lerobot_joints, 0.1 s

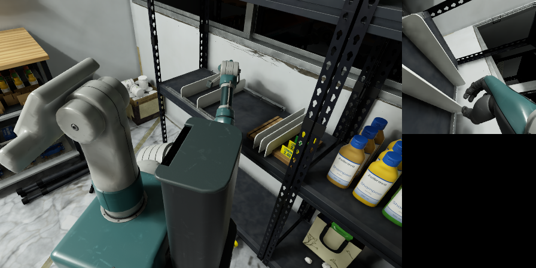R joints -26 56 96 69 27 -59 -40, 57 -913 781, -25 -57 -78, 66 -69 30, 15, tips 15 32 124, 24 62 126, 7 62 125, -10 40 66, -21 39 60. Torso joints 410. Base. Camera -159 205 1360, 23 -73 -64, -95 -32 1
{"j1.pos": -25.9, "j2.pos": 55.8, "j3.pos": 95.9, "j4.pos": 68.6, "j5.pos": 27.1, "j6.pos": -59.4, "j7.pos": -39.9, "grip.pos": 16, "thumb_x.pos": 14.8, "thumb_y.pos": 31.8, "thumb_z.pos": 124.3, "index_x.pos": 24.1, "index_y.pos": 61.9, "index_z.pos": 125.7, "middle_x.pos": 6.9, "middle_y.pos": 62.2, "middle_z.pos": 125.1, "ring_x.pos": -9.7, "ring_y.pos": 40.1, "ring_z.pos": 66.0, "little_x.pos": -21.4, "little_y.pos": 39.0, "little_z.pos": 59.6, "t1.pos": 410.1, "forward.pos": 0.0, "left.pos": 0.0, "turn_left.pos": 0.0}

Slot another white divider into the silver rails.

{"j1.pos": -19.6, "j2.pos": 52.2, "j3.pos": 94.9, "j4.pos": 72.3, "j5.pos": 14.7, "j6.pos": -51.5, "j7.pos": -26.2, "grip.pos": 16, "thumb_x.pos": 14.8, "thumb_y.pos": 31.9, "thumb_z.pos": 124.3, "index_x.pos": 24.1, "index_y.pos": 62.7, "index_z.pos": 125.8, "middle_x.pos": 7.0, "middle_y.pos": 62.0, "middle_z.pos": 125.1, "ring_x.pos": -9.7, "ring_y.pos": 40.2, "ring_z.pos": 66.3, "little_x.pos": -20.8, "little_y.pos": 38.8, "little_z.pos": 59.7, "t1.pos": 410.2, "forward.pos": 0.0, "left.pos": 0.0, "turn_left.pos": 0.0}
